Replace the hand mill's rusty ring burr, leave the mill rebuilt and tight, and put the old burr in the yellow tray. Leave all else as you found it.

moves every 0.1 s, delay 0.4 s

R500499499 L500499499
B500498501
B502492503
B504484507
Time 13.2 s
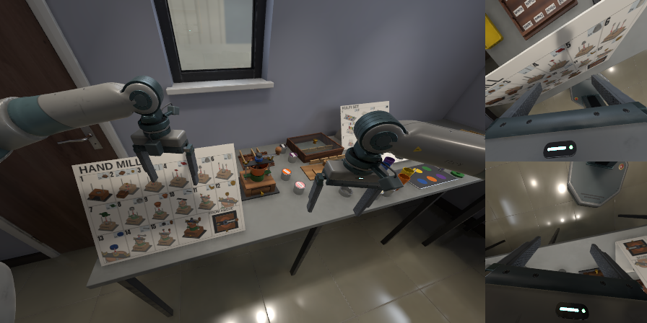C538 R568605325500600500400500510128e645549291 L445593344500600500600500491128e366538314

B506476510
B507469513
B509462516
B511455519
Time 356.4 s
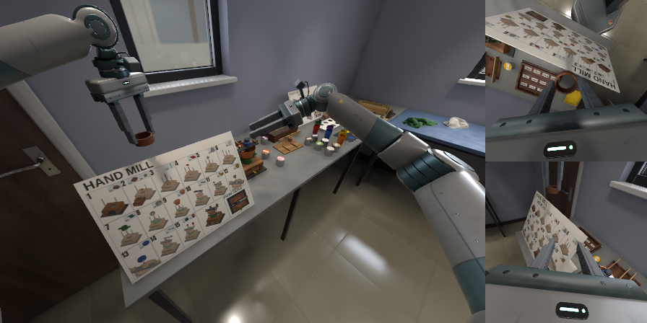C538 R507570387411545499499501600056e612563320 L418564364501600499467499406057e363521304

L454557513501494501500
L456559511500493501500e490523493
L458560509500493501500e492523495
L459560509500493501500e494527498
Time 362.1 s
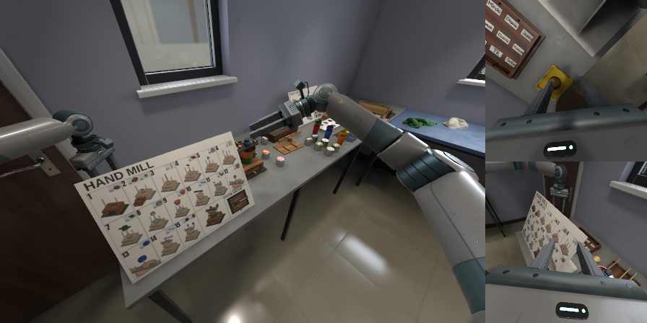C538 R507570387411545499499501600056e612564320 L369619365500600500497500400068e344549284

hold
hold
hold
hold
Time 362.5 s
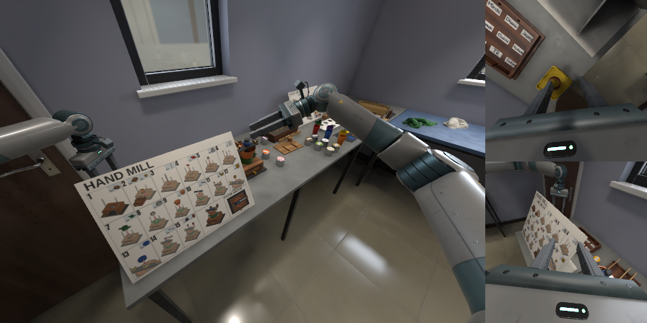C538 R507570387411545499499501600056e612564320 L369619365500600499497499400068e344549284

hold
hold
hold
hold
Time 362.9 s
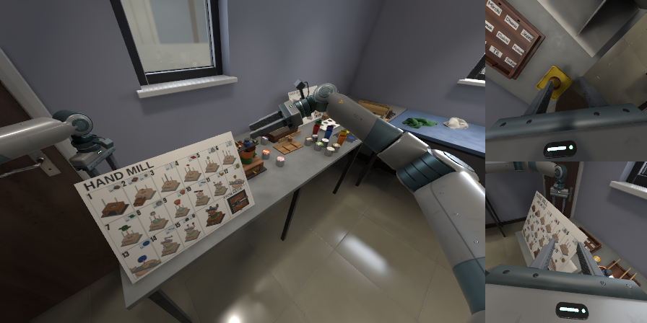C538 R507570387411545499499501600056e612564320 L369619365500600499497499400068e344549284

done
